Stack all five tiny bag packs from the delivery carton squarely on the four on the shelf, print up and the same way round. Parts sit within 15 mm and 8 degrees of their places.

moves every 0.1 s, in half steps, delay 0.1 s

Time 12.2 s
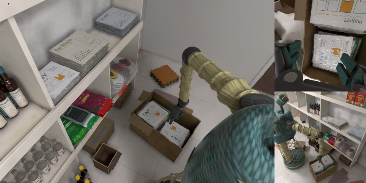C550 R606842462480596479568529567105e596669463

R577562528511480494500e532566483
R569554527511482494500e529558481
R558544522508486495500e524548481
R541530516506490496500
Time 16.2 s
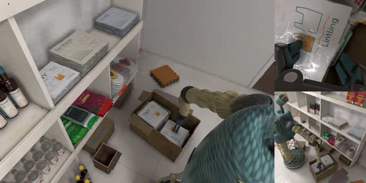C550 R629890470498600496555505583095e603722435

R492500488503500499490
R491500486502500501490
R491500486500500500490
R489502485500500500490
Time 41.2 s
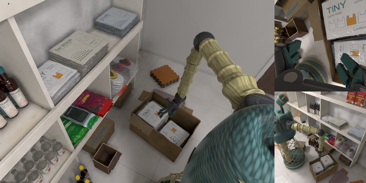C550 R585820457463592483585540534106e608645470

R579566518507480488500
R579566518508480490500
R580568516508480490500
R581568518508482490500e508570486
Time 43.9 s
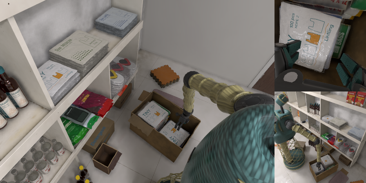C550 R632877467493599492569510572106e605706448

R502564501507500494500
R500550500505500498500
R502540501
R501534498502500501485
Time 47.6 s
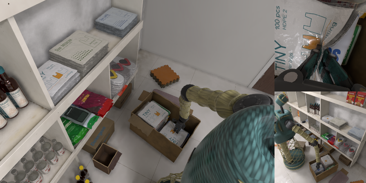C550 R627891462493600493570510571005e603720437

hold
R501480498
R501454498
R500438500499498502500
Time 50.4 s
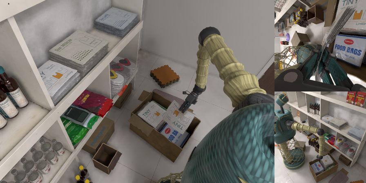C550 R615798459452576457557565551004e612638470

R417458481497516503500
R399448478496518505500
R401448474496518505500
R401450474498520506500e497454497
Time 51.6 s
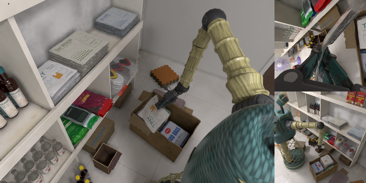C550 R559771446433570476566571524004e608611468

R404450478500518506500
R405450479500520506500
R405448479500518506500
R406446477500518506500
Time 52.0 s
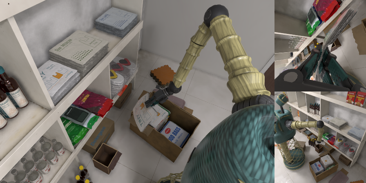C550 R537761442428567485566574513004e607606467

R408444477500518506500
R412442477500518506500
R414440480500518506500
R414436478500518506500e435454468
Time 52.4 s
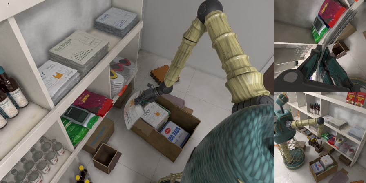C550 R517749437424565495565576504004e594598463

R415432476502516507500e436452465
R418428475502516507500e439448459
R421426476502516507500
R426424476501516509500
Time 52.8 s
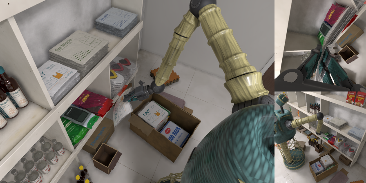C550 R498734432421561505561579496004e580587455

R428422476501514509500
R432418476502514507500e460438448
R437414476502514507500e466434444
R441410475502512507500e474432441
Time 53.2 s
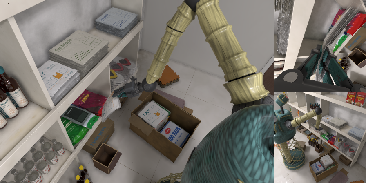C550 R483718427419557514556582490004e569574443

R445408477503512510500e480434441
R451404477503512510500e487432439
R454402476503510508500e495430436
R460400476503508508500
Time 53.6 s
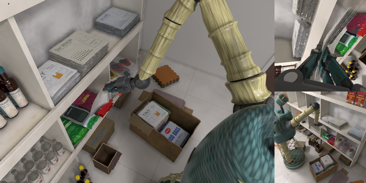C550 R470698422418552522550585486004e565559430

R464400476503508508500
R466398478503508508500e513432432
R465398480503508510500e518438436
R460400482503506510500e515442433
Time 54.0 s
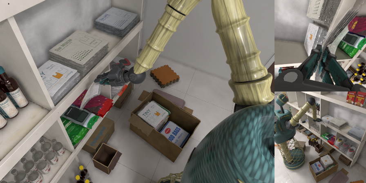C550 R462676417417548528545588485004e566543415

R452402486503506508500e510446429
R442406490503508508500e503456431
R433412496503506508500e495466436
R424424507503506508500e483478444
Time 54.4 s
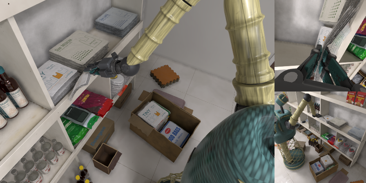C550 R452655414416542534539591484004e568531400

R417436515503506508500e470492454
R408450522e461506468
R402464526502502505500e452518479
R401478535502502505500e443530491
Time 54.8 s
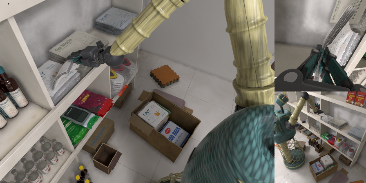C550 R434640417415538537535592484004e562529389

R401490541e439538502
R402500544e437546508
R404506544503500503500e436554512
R404508544e436558512
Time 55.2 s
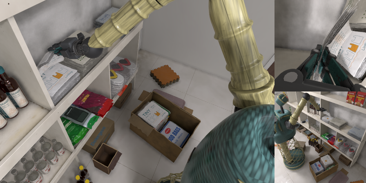C550 R411637425415537538533593484004e549537388

R403506546e436560510
R404508544501500503500e435564507
R408508544e438566506
R426506536e451558505
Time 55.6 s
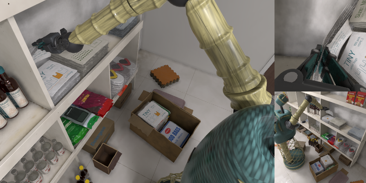C550 R390639434415536538532593485004e535550389

R449504526e466544504
R478500513503500503500
hold
hold
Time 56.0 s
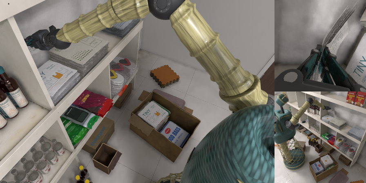C550 R377640440415535538532594486004e527559389

hold
hold
hold
R500500500
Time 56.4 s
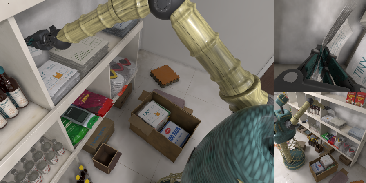C550 R378640440414534539531594486004e527559389

R502500501
hold
hold
hold
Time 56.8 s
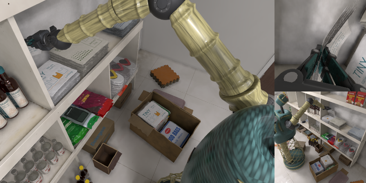C550 R378640441414534539531594486004e527559390

hold
hold
hold
R501514498
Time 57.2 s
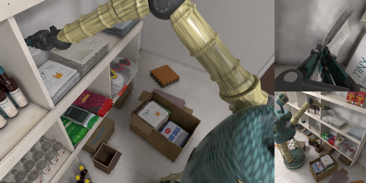C550 R378640441414534539531594486004e527559390

R503528499
R503536497
R505536498
R511540494
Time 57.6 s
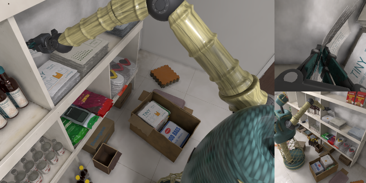C550 R378646440414534539531594486004e526561391

R516544491e499514519
R527550487498500499500e504508519
R539552483497500497500e509502516
R547552479498500495500e510496513
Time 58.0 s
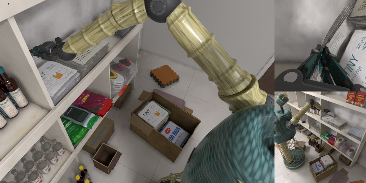C550 R382656439415535539532594485004e525564394

R550552476497500492500e510492508
R550552476495500490500e509492505
R548554476495500490500e507494503
R545552479495500492500e504498501
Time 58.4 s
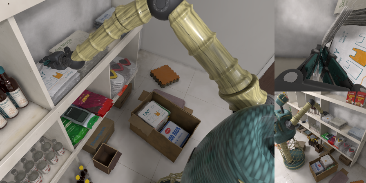C550 R392668434417541538537591483004e527563396

R542548480495500492500e502498501
R539546483497500490500e500500500
R536544484497500490500e498502499
R532542484497500490500e498502499
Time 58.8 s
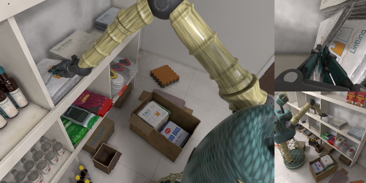C550 R401679430420548536543588480004e528563397

R527536487497500492500
R516522491
R507506498499500497500
hold
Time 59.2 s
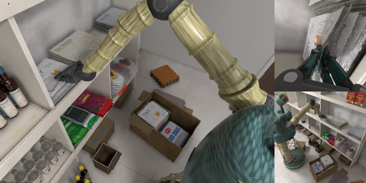C550 R407687427422552535548585478004e527564397

hold
hold
hold
hold
hold
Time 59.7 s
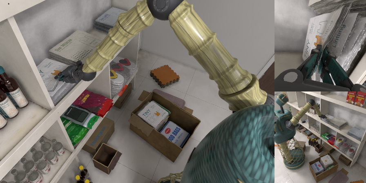C550 R407687427423553535548585478004e527563397

hold
R503502493500504500500
R506502490500506500500
R508502486500506500500
R509504487500506500500
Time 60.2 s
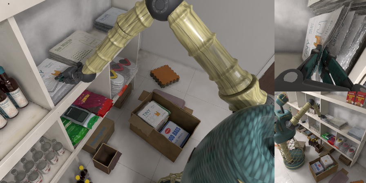C550 R408687426424553537548585477004e526563394

hold
R501502498500500500522
R498498499
R501492498
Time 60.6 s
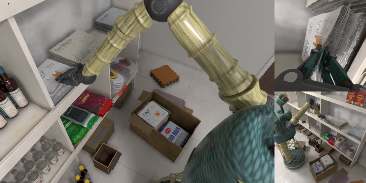C550 R409688425424553538547585476013e525562392

R501488498
R503490497
R519492490
R538492480
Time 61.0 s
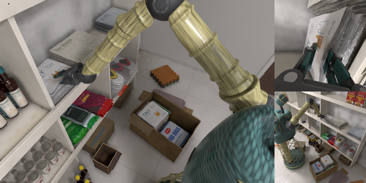C550 R410686424424553538547585476028e526561391

R546490475e523474502
R548490476500500500513e525474503
R551484479499500497500e530466499
R554472482498500495536e539454494
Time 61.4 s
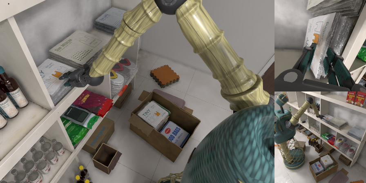C550 R420684419424553538547585476040e531555391

R558454488497498492500
R559440493495496490540
R556434498494496489528
R554436499494496487532
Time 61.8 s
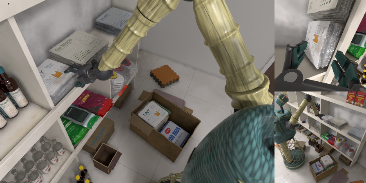C550 R432673417427558535552581475091e541543389

R543446499495496490500
R530458499497498492500
R516480502
R504494501499500497500
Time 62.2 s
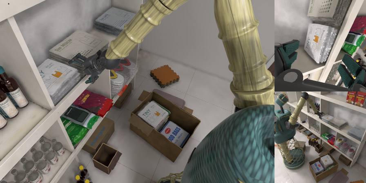C550 R441663417430564532558577473112e553532384

hold
hold
hold
hold
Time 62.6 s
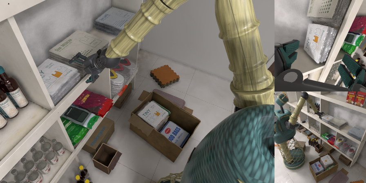C550 R441663417430564532559576473112e554531383

hold
R498498499
hold
R501498498
hold
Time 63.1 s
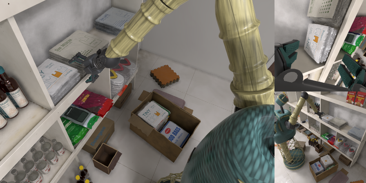C550 R441663417430564532559576473112e554531382

hold
R514522508502500501500e503512531
R530546518506498502500
R545568528507498503500
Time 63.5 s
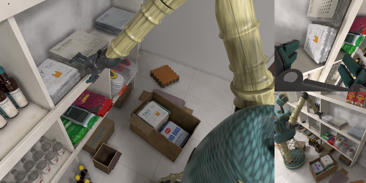C550 R442664417430564532558577474112e554532385

R552580533507500503500
R554586532507500503500e491552580
R554586532510500502500e491558580
R556586532510500502500e489562573
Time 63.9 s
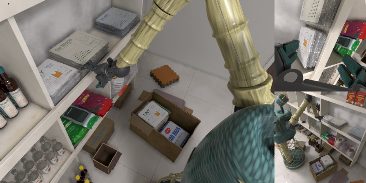C550 R452681424429561535557579479112e553541401

R555586534509500504500
R556586532510500502500
R556586532510500502500e486570559
R556586532508500501500e491574563
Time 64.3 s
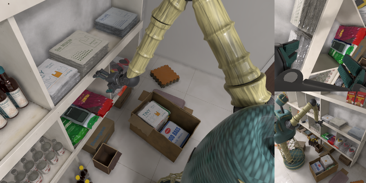C550 R465700431428557540556582485112e550555415

R558586533508500501500e489576556
R558584533508500501500e489578551
R557584530506500500500e490578548
R557584530504502500500e493576545
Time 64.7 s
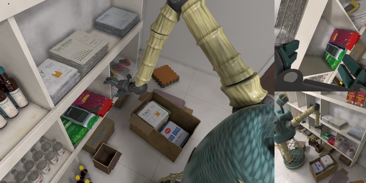C550 R477719439427553543555583490112e548572428

R559586529503502497500e497578542
R561584530501502496500e500576539
R559582529501502496500e505576538
R560582527500504496500e509576538
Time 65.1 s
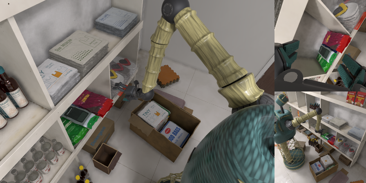C550 R490738446429553545556582492112e547589438

R563584526498504495500e510574534
R563582526498504495500e515572534
R563582526496504494500
R565582527494504493500
